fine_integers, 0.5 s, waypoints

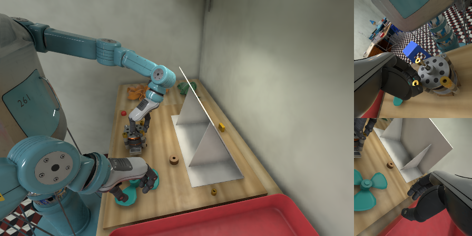R 429 -307 166, 0 0 -100, 92 39 0, 32, tips 15 23 124, 24 70 125, 6 70 126. L 451 -33 114, 0 -1 -100, 86 51 0, 8, tips 17 -34 124, 25 -57 125, 7 -58 125. Base. Camera 482 -544 547, 16 79 -60, 98 -20 1
42899,-30734,16640,17327,26155,21,3162,1505,2335,12448,2391,6986,12521,615,7008,12553,45128,-3259,11401,15579,27194,-121,846,1703,-3386,12414,2453,-5706,12530,674,-5758,12517,0,0,0

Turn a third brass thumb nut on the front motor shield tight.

42899,-30780,16624,17330,26156,29,3166,1472,2375,12424,2368,6965,12515,613,7001,12556,45129,-3314,11433,12815,28698,39,1394,1680,-3027,12462,2477,-5955,12564,686,-6101,12556,2,-14,-1
